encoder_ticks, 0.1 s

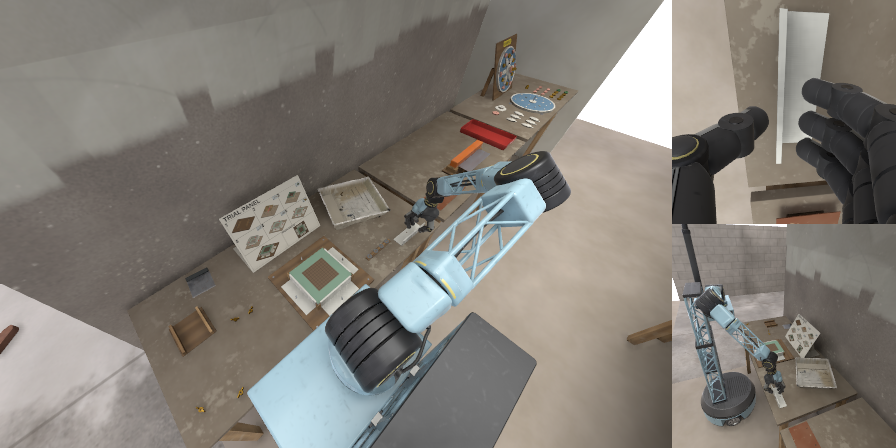R joints 97 74 40 85 -56 39 -34, 321 -702 95, 12 -1 -99, 99 -3 12, 26, tips 0 -26 176, 30 23 178, 0 23 178, -30 24 178. Torso joints 785. Base. Head -43 50. Camera -3 150 1082, 47 -44 -77, -68 -73 0
3157,2885,2499,3020,1416,2490,1657,26,0,-26,176,30,23,178,0,23,178,-30,24,178,785,0,0,2048,1560,2617

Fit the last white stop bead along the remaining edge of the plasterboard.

3156,2909,2501,3006,1395,2488,1660,20,0,-21,175,30,20,178,0,20,178,-30,20,178,785,0,0,2048,1561,2617
